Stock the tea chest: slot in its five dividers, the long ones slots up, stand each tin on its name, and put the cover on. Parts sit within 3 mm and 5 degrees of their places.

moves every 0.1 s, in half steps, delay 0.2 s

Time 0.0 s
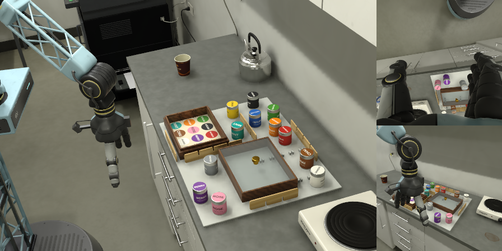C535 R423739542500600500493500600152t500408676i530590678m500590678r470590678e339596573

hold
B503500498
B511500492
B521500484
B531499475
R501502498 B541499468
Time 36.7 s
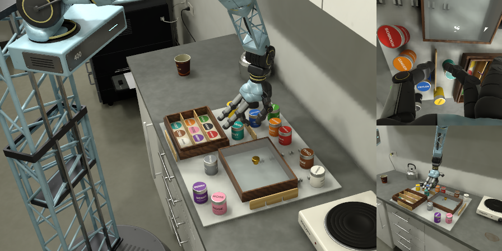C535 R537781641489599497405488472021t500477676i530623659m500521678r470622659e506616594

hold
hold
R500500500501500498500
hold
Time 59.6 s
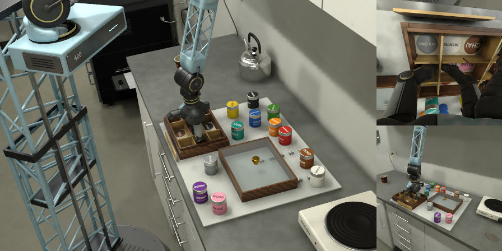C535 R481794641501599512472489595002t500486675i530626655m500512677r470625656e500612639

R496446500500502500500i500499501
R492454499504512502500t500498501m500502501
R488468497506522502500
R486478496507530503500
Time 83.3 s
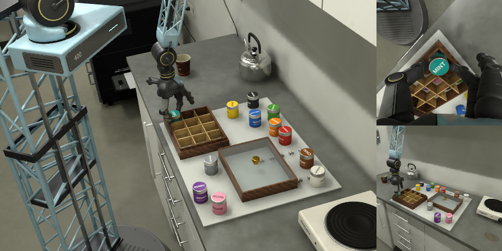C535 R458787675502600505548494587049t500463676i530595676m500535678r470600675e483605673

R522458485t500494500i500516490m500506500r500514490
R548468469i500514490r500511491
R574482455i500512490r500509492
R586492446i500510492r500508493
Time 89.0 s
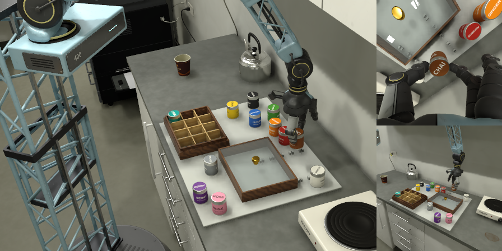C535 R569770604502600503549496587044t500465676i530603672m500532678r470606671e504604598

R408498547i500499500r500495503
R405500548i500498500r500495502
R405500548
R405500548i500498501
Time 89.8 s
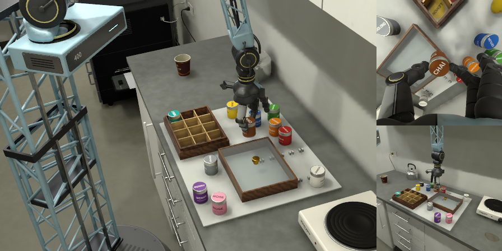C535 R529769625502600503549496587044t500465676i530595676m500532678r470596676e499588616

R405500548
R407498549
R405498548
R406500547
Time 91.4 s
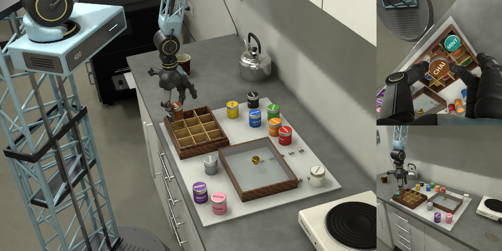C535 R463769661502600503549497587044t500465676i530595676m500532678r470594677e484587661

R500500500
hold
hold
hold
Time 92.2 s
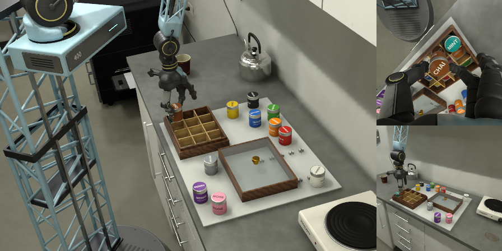C535 R463771661501600503549497587044t500465676i530595676m500532678r470594677e485588661

R498554499
R500546500
R501534498
R499524497
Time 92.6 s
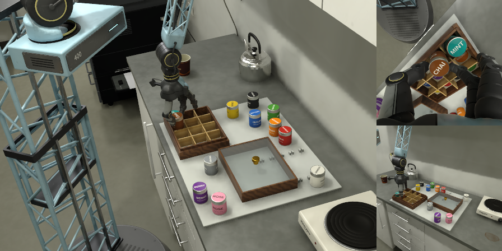C535 R463783660500600504549496587044t500465676i530595676m500532678r470594677e489600660

hold
hold
R500500500
R500500500
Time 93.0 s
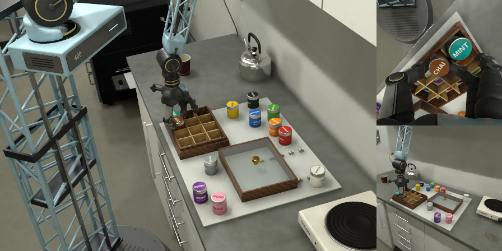C535 R463787660501600504549496587044t500465676i530595676m500532678r470594677e491606660

Rt500511497m500483495
R500500500t500504499m500494499
Rt500499500m500501500
hold
R500500500t500499500
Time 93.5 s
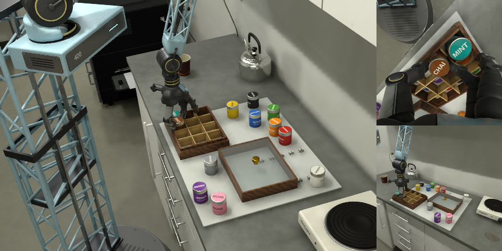C535 R463787660501600504549496587044t500464676i530595676m500532678r470594677e491606660

Rt500499500m500500499
R500498500t500497500m500502500
R500488500t500493500i500510495m500507500r500510495
R501476498t500490500i500517491m500510500r500517491
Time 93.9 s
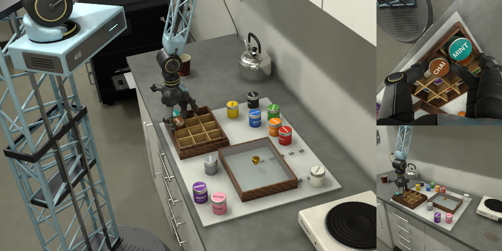C535 R463787660501600504549496587048t500463676i530595676m500534678r470594677e491606660

R510462491t500493500i500523486m500508500r500517490
R523458482i500516489r500516489
R550468465i500510492r500514489
R571482450i500507494r500511491
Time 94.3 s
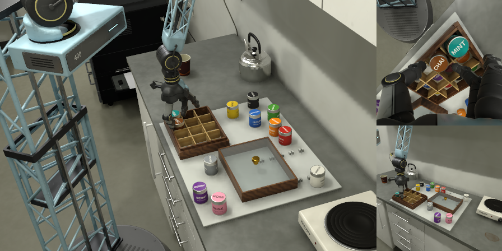C535 R464783660501600504549496587064t500455676i530611668m500542678r470609669e490601659

R585492439500500500500i500506495r500507494
R590498437r500504497
R590500437
R591500435
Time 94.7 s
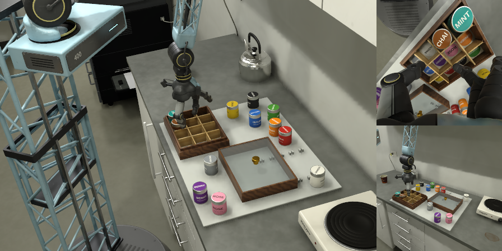C535 R477778650501600504549496587066t500454676i530623659m500544678r470623658e494594646

R591500435
R591500435
R590500437
R590500437
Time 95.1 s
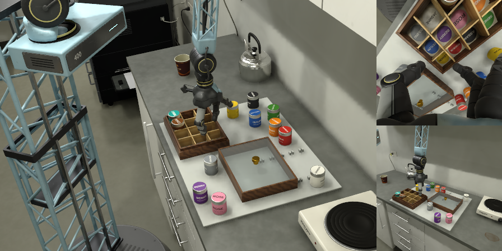C535 R497778636501600504549496587066t500454676i530625657m500544678r470625657e498593629

R590500437
R590500437
R590498437
R591498435499500497500
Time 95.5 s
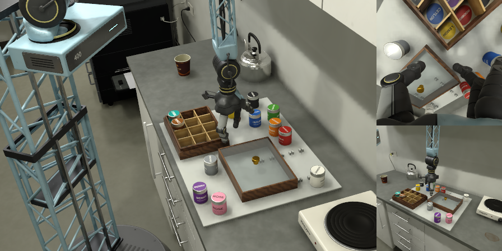C535 R516778622501600504549496587066t500454676i530625657m500544678r470625657e501594613

R593500435e505520448
R592500437e506528450
R590500437e504528450
R590500437e504532450
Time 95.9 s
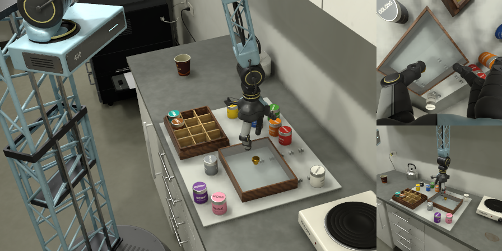C535 R536778608501600504549496587066t500454676i530625657m500544678r470625657e502598599

R590500437e505538454
R590500437
R591500435
R590500437
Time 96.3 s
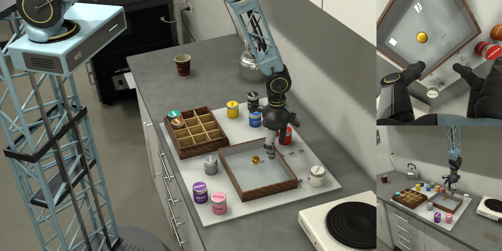C535 R555778594501600504549496587066t500454676i530625657m500544678r470625657e503605589

R584502442
R574504449
R559506458499498497500
R544508469
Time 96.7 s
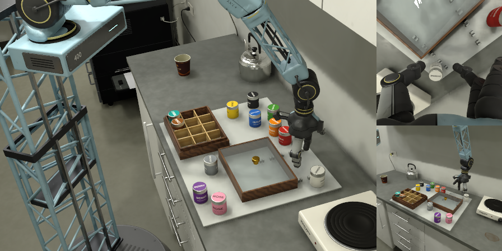C535 R574778580501600504549496587066t500454676i530625657m500544678r470625657e504617580

R526510481
R512510492
R503506497
hold
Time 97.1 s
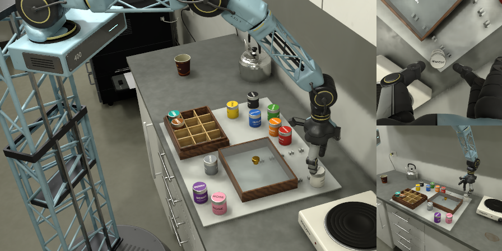C535 R584780573501600503548496587066t500454676i530625657m500544678r470625657e504627577

hold
hold
hold
R499516502500502500500t500503500m500497500
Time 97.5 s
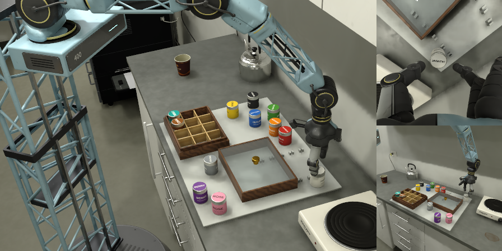C535 R585780572502600503548496587066t500454676i530625657m500544678r470625657e504628577

R499532502t500505500m500495500
R500540500
R501534498t500505500m500495500
R498524499t500505500m500495500
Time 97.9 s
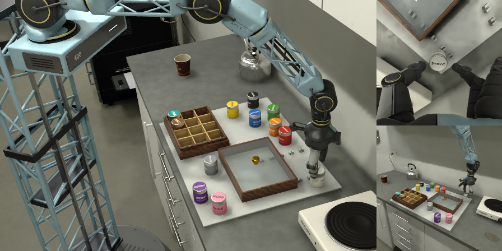C535 R585784573502600503549496587063t500456676i530625657m500542678r470625657e504631577

R498514499t500505500m500495500
R500506500t500505500m500495500
R500504500t500505500m500495500
Rt500500501m500495500
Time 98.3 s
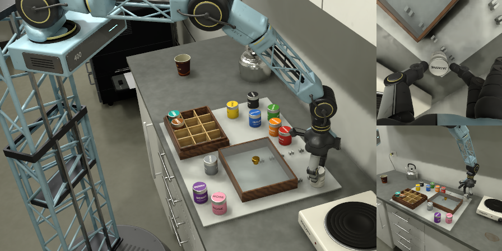C535 R585790573502600503549496587050t500462676i530625657m500535678r470625657e504636577

Rt500502500m500497500
Rt500508498i500497502m500489497r500496503
Rt500514496i500493506m500482494r500493506
R500490500t500516496i500492506m500479494r500493506
R500474500t500516496i500492506m500478494r500492506
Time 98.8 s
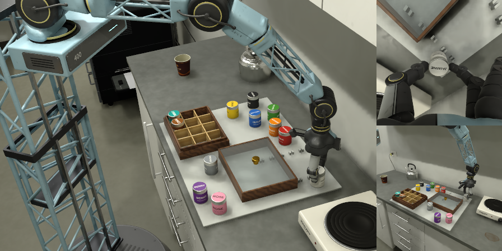C535 R585790573502600503549496587046t500463676i530624658m500532678r470624658e504637577

R500454500i500492506r500492506
R495438502i500492505r500492506
R485426509i500492505r500492505
R467426521i500492505r500492505
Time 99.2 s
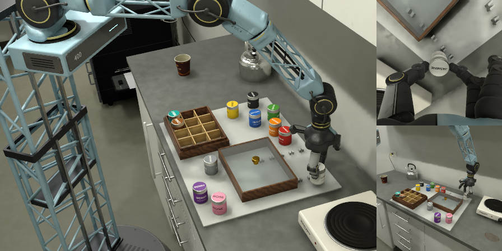C535 R585785573502600503549496587044t500465676i530614665m500532678r470614665e504632577

R440444537i500492505r500492505
R418468550i500492505r500492504
R406488556i500493504
R406496556
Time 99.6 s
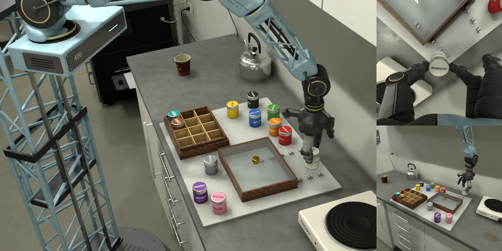C535 R578771577503600503549496587044t500465676i530604672m500532678r470605672e503612578

R406500557r500495502
R406500557
R406500557
R406498557
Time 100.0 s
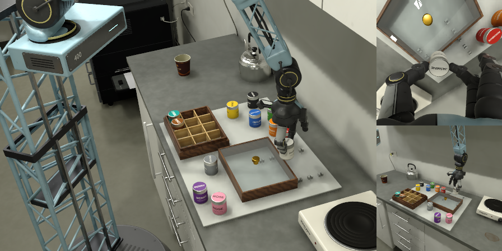C535 R558769589503600503549496587044t500465676i530598675m500532678r470598675e501598585

R406498557
R406500557
R406500556
R406500556
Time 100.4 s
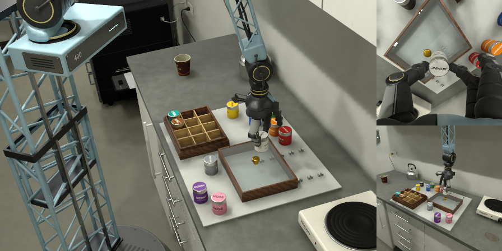C535 R538769602503600503549496587044t500465676i530598675m500532678r470595676e500590595

R406498556499500502500
R406498557
R406500557
R406500557
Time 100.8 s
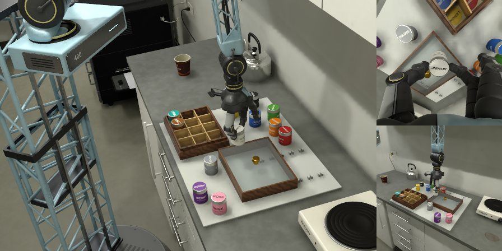C535 R518769614502600503549496587044t500465676i530598675m500532678r470595676e498586607

R406500556
R406500556e489500567
R406500557e488504564
R406498556
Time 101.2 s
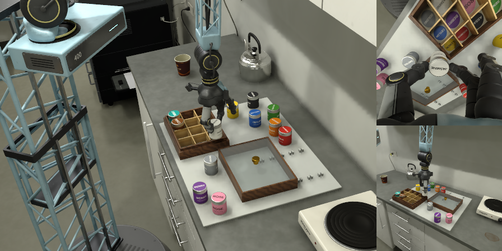C535 R498769627502600503549496587044t500465676i530598675m500532678r470595676e496585623

R412498552
R423500547
R439502537
R453502528
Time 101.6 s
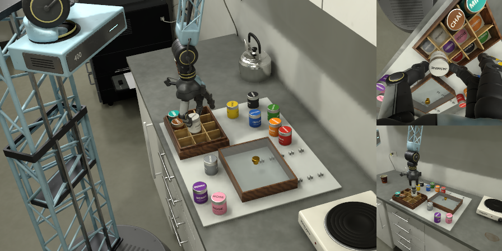C535 R478769639502600503549496587044t500465676i530598675m500532678r470595676e493586637

R469502517
R483502508
R494500504
hold
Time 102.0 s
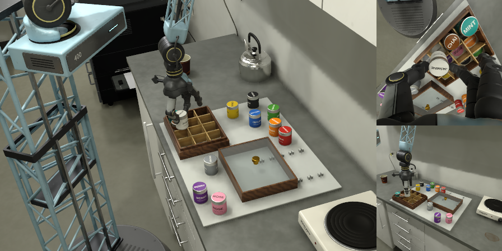C535 R468770646502600503549496587044t500465676i530598675m500532678r470595676e491588646

hold
hold
hold
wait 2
R500512496
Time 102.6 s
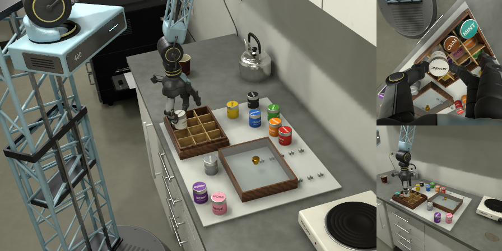C535 R467770646502600503549496587044t500465676i530598675m500532678r470595676e491588647

R501528494503500499500
R502546496
R501556498
R498554499
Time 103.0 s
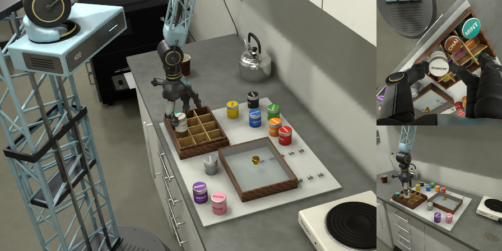C535 R467774646502600504549495587044t500465676i530598675m500532678r470595676e493591646

R500544500
R501532498
R499522497
R498512499
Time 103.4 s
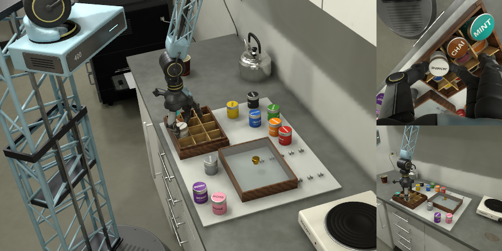C535 R467785646502600504549495587044t500465676i530598675m500532678r470595676e496603646

hold
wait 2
R500500500t500507498m500489497
Rt500501500m500499500
Rt500499500m500501500
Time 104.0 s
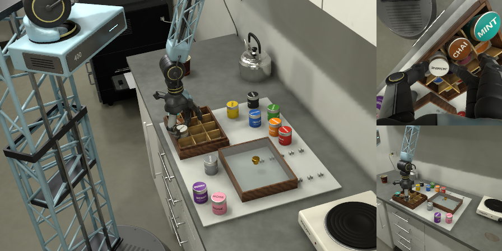C535 R467787646502600504549495587044t500465676i530598675m500532678r470595676e497607646

R500500500
Rt500499500m500500499
R500498500t500499500
R500488500t500495500i500502499m500505500r500502499
R501478498t500490500i500514492m500510500r500515492
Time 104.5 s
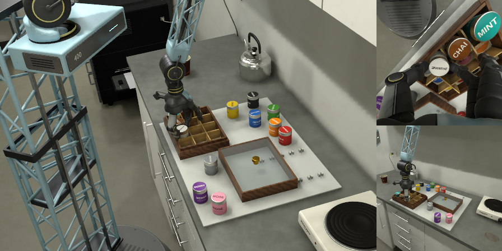C535 R467787646502600504549495587048t500463676i530598675m500534678r470595676e497607646

R509464499i500516490m500510500r500517491
R522458501t500494500i500516490m500506500r500516490
R551466502500504500500i500513490r500515489
R577480503499508502500i500511491r500513490
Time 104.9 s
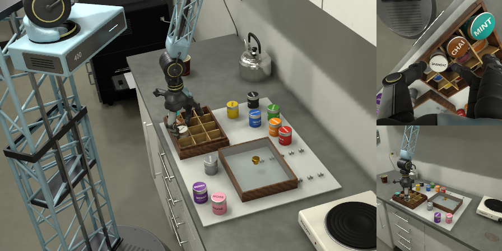C535 R468783646502600504549495587062t500456676i530608670m500542678r470606670e496602646

R594492504499508502500i500505495r500509493
R602496507500508500500i500503497r500505496
R602498505500508500500i500503497
R602500505500508500500i500503497
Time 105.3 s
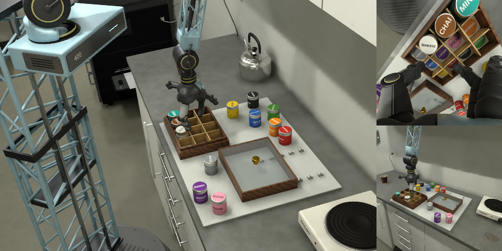C535 R480778646502600504552495585067t500454676i530618663m500544678r470621660e495594642

R602500505500508500500i500505496r500501499
R602500507500508500500
R602500507500508500500i500505496
R601500504500508500500i500505496
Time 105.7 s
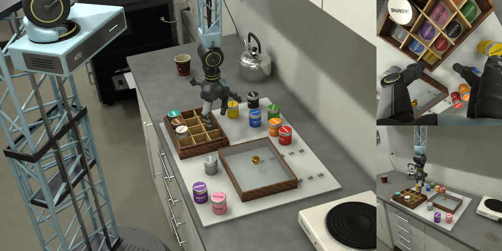C535 R505778647502600504558496581067t500454676i530616664m500544678r470624657e496593638

R603500503501508498500i500504496
R602500505499508497500
R602500507499508497500i500504496e506526507
R599500508501508498500e508534506
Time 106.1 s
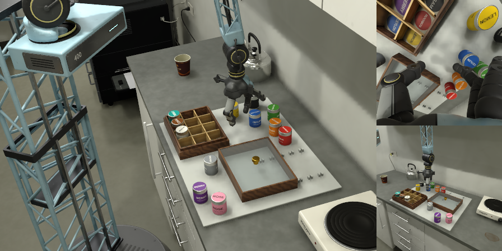C535 R527778648501600504563496578067t500454676i530622660m500544678r470624657e498597636

R593500505501508498500
R582504502500506500500
R566506502500504500500
R549510502501504498500
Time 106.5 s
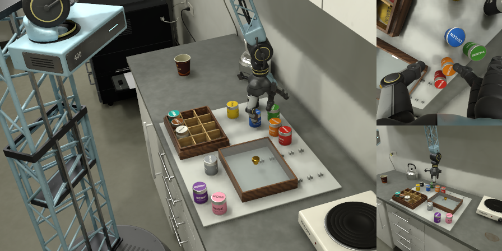C535 R548778649502600503567497574067t500454676i530621660m500544678r470625657e499604637

R528510501
R512508498
Ri500505496
R500500500
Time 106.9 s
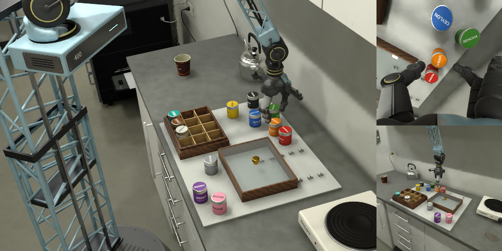C535 R559780649501600503569497572067t500454676i530621660m500544678r470625657e501611637

Ri500503497
R500500500
R500500500
hold
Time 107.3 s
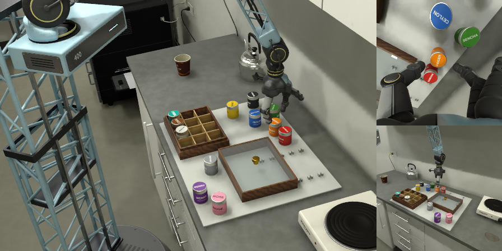C535 R560780649502600503569496572067t500454676i530625657m500544678r470625657e501611637

hold
R497516501498502499500t500503500m500497500
R497534503t500505500m500495500
R497540503
R500534500t500505500m500495500
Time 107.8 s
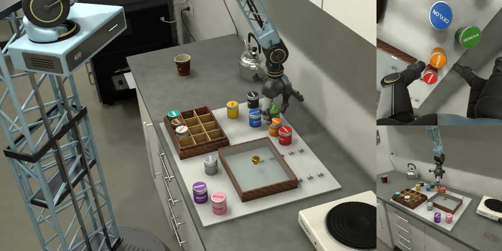C535 R560782650502600502570497571065t500455676i530625657m500543678r470625657e501612637

R499524497t500505500m500495500
R498516499t500505500
R502506501t500505500m500495500
R500504500t500505500m500495500
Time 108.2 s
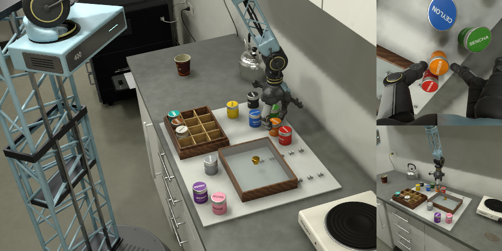C535 R559789650502600502570497571053t500460676i530625657m500537678r470625657e502619638

Rt500499500
Rt500501500m500500501
Rt500506498i500497502m500492498r500498502
R500498500t500513497i500493506m500484496r500494505
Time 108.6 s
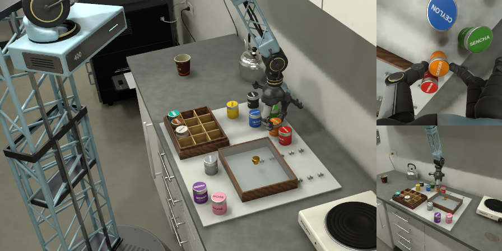C535 R560790650503600502570497571047t500462676i530625657m500533678r470625657e502620638

R500488500t500516496i500493506m500478493r500493506
R500474500i500492506r500492506
R500456500t500515496i500492506m500477493r500492506
R497440501i500492506r500492506
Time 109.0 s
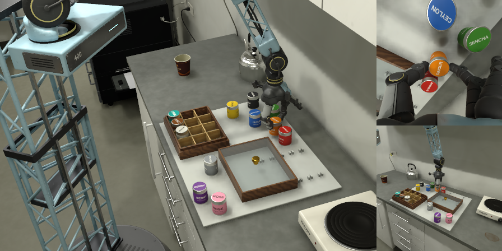C535 R559788650503600502570497571044t500465675i530619662m500532678r470619662e502619638

R482428505i500492505r500492505
R463424510499498502500i500492505r500492505
R435444520499494502500i500492505r500492505
R500502500500500500500i500492505m500478493r500492505
